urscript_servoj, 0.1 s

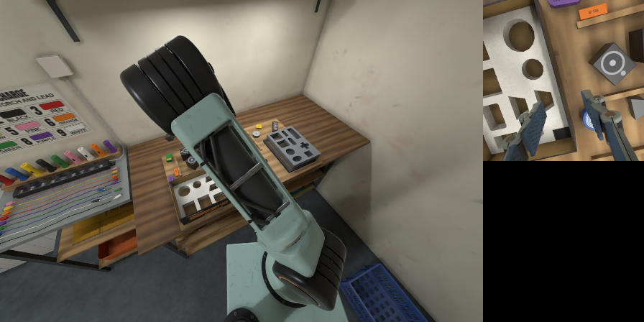R joints -53 41 -28 94 23 51 82, 475 289 142, -1 0 -100, 91 41 -1, 54. Torso joints 394. Base. Camera -4 130 724, 62 -4 -78, -7 -100 0
servoj([-0.9187, 0.7213, -0.4839, 1.6363, 0.4056, 0.8944, 1.4296])
rq_move(154)
set_torso([0.394])
set_base([0.000, 0.000, 0.0000])

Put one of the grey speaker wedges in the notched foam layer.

servoj([-0.8156, 0.8150, -0.4677, 1.4555, 0.4134, 0.9663, 1.3737])
rq_move(160)
